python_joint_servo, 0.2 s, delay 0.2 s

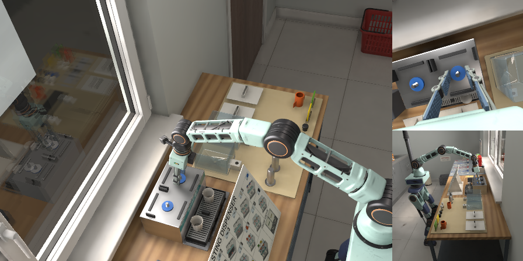R joints 6 62 4 51 -4 57 -3, 746 -54 150, 17 -1 -98, 0 -100 1, 43. Torso joints 415. Base. Camera 204 842 1583, 30 -59 -75, -93 -36 -8
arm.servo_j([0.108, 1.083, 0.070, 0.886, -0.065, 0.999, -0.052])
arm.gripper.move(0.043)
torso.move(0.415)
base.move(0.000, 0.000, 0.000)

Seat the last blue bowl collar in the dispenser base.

arm.servo_j([0.107, 1.095, 0.070, 0.868, -0.065, 1.013, -0.052])
arm.gripper.move(0.056)
